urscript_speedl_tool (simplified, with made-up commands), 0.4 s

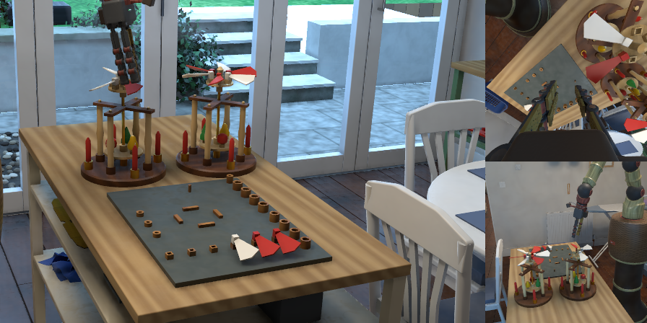R -244 448 1856, 22 97 -11, 19 7 98, 37. Base. Camera 1561, 2 33 94, 100 -5 0

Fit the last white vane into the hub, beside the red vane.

speedl(in_tool([-0.126, -0.108, 0.090, 0.02, 0.12, 1.63]), a=5)
rq_move(183)
set_base([0.000, 0.000, 0.000])
